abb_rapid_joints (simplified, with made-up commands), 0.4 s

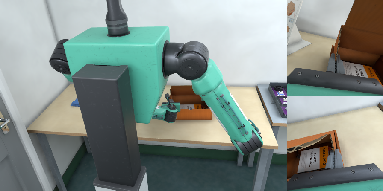R joints 1 33 -19 104 13 -42 25, 603 -300 134, 78 12 -61, 13 -99 -3, 2. L joints 31 2 -85 72 -49 -84 105, 576 -64 115, 97 18 -18, 18 -98 2, 2. Torso joints 825. Base. Camera -703 -342 925, 82 29 -50, 29 -95 -9
T_ROB_R: MoveAbsJ [1.0,32.9,-19.5,103.7,13.3,-42.2,24.8], v10, fine, tool0;
T_ROB_R: g_MoveTo 2.1;
T_ROB_L: MoveAbsJ [30.7,1.6,-85.4,72.1,-49.0,-84.0,104.7], v10, fine, tool0;
T_ROB_L: g_MoveTo 2.4;
Set_torso [825.3];
Set_base [0.0,0.0,0.0];

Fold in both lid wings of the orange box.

T_ROB_R: MoveAbsJ [0.3,32.6,-19.8,103.0,11.9,-40.3,24.2], v20, fine, tool0;
T_ROB_R: g_MoveTo 0.2;
T_ROB_L: MoveAbsJ [30.8,1.6,-86.5,71.2,-50.4,-83.3,105.1], v20, fine, tool0;
T_ROB_L: g_MoveTo 0.0;
